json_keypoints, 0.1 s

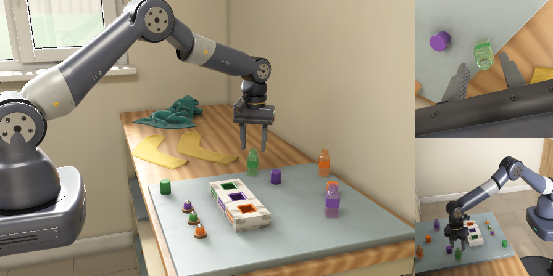R 656 164 113, 0 0 -100, -85 53 0, 48. Base. Camera 239 -863 497, 25 92 -31, 96 -27 -2
{"arm": {"points": [656.1, 163.7, 233.1, 684.4, 146.1, 113.0, 627.1, 182.1, 113.2]}, "base": [0.0, 0.0, 0.000]}

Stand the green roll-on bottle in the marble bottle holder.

{"arm": {"points": [655.5, 163.9, 210.5, 684.0, 146.0, 90.5, 626.9, 182.3, 90.5]}, "base": [0.0, -0.1, -0.001]}
